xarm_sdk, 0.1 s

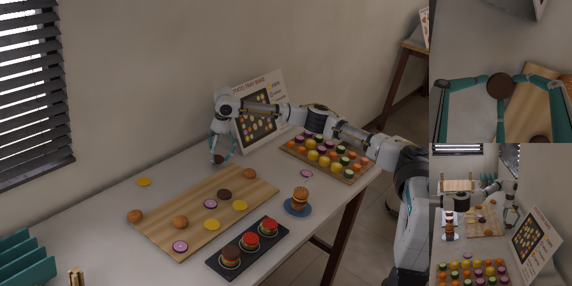R 752 -393 39, 0 0 -100, -79 61 0, 55, tips 0 -34 199, 29 17 199, -29 17 199. Base. Camera 436 1120 1113, 18 -82 -54, -96 -27 9
arm.set_servo_cartesian([752.0, -393.4, 39.0, 179.9, 0.0, -127.4])
arm.set_gripper_position(267)
arm.move_thumb(0.0, -33.8, 199.1)
arm.move_index(29.4, 17.1, 199.0)
arm.move_middle(-29.4, 17.1, 198.9)
base.move(0.0, 0.0, 0.0)

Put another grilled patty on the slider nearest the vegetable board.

arm.set_servo_cartesian([716.5, -354.7, 45.6, 179.9, 0.1, -127.4])
arm.set_gripper_position(195)
arm.move_thumb(0.0, -31.2, 198.8)
arm.move_index(25.9, 15.3, 198.3)
arm.move_middle(-26.0, 15.3, 198.2)
base.move(0.0, -0.1, 0.0)
